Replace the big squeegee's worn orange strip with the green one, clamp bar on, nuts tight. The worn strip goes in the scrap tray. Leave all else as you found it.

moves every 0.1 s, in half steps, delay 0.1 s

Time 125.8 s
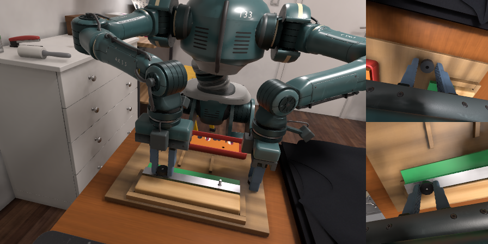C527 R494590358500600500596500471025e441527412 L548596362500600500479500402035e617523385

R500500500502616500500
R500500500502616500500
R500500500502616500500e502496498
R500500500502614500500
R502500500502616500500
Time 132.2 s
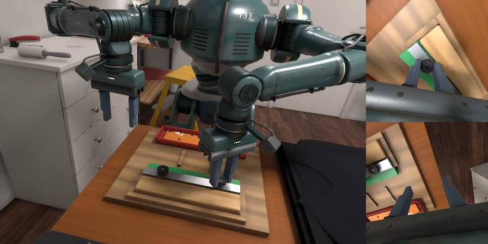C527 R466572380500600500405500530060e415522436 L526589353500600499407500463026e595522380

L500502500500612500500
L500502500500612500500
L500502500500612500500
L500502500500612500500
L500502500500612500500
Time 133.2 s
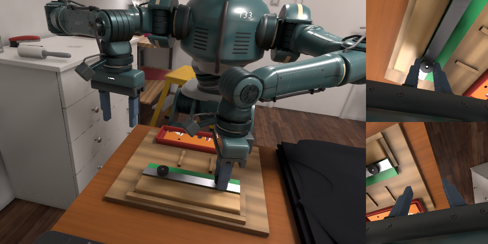C527 R466572380500600500405500530060e415522436 L526589353500600500507500600026e595523380

L500502500500612500500
L500502500500612500500
L500502500500612500500
L500502500500612500500
L500502500498612500500e500494500
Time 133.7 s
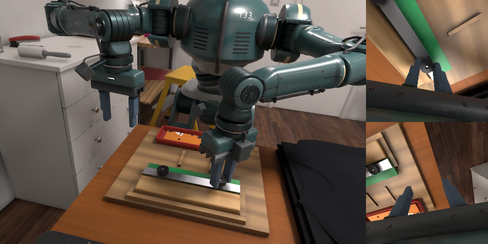C527 R466572380500600500405500531060e415522436 L526589353500600501583500556026e595524380

L500502500498612500500
L500502500500612500500
L500502500500610500500
L500502500500610500500
L500502500500604500500
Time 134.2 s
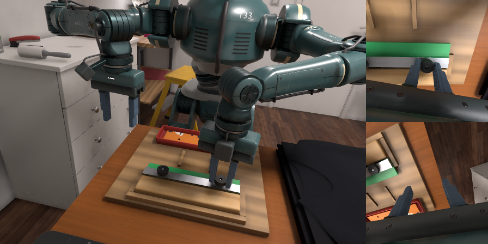C527 R466572380500600500405500531060e415522436 L526589353500600500592500460026e595523380

L500502500500566500500
L500502500500528500500
hold
hold
L500502500500454500510
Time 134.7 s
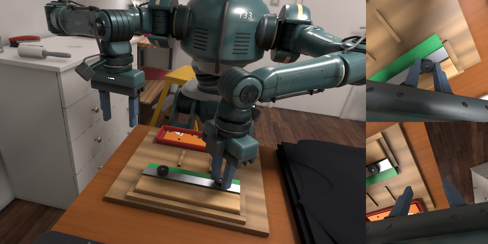C527 R466572380500600500405500530060e415522436 L526589353500600500553500415026e595524380

L500502500500408500509
L500500500500388500500
L500500500500386500500
L500500500500386500500e502494500
L500500500500386500500
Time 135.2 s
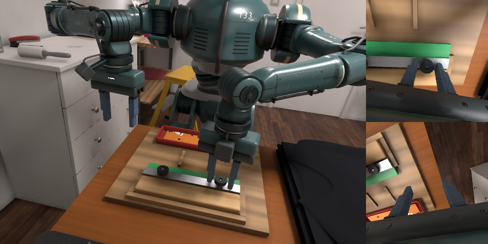C527 R466572380500600500405500530060e415522436 L526589353500600500596500472035e595524380

L498498500500386500500
L498498500500386500500
L500500500500386500500
L500500500500386502500
L500500500500386502500
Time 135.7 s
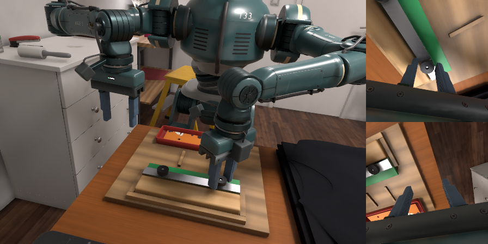C527 R466572380500600500405500530060e415522436 L526589353500600500574500568035e595523380

L500500500500386500500
L500500500502386500500e500494500
L500500500502388500500
L500500498500386500500
L500500500500386500500
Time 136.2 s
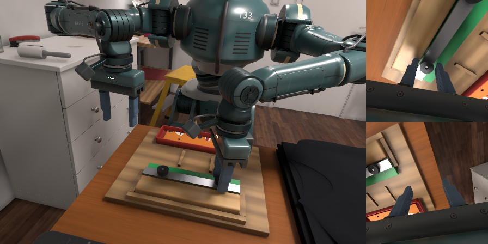C527 R466572380500600500405500530060e415522436 L526589353499600500480500598035e595523380

L500500500500386500500
L500500500500386500500
L500500500500388500500
L500500500500388500500
L500500500502386500500e498492500
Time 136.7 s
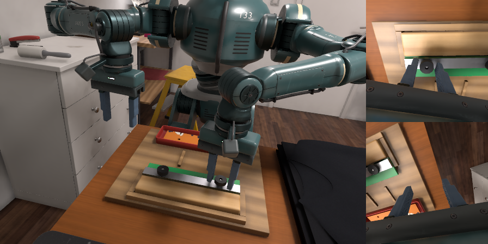C527 R466572380500600500405500530060e415522436 L526589353500600499406500534035e595523380

L500500500502386500500
L500500500500386500500
L500500500500386500500
L500500500500386500500
L500500500502386500500
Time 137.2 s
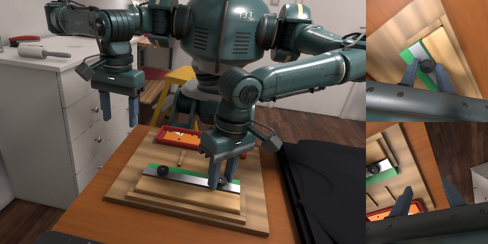C527 R466572380500600500405500530060e415522436 L526589353500600499422500437035e595522380

L500500500502386500500
L500500500502394500500
L500500500500432500500
L500500500500474500500
hold
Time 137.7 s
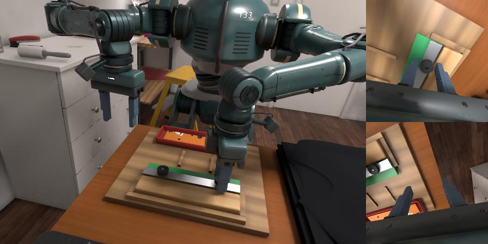C527 R466572380500600500405500530060e415522436 L526589352500600500502500400035e595522380

hold
L500500500500500500487
hold
hold
hold
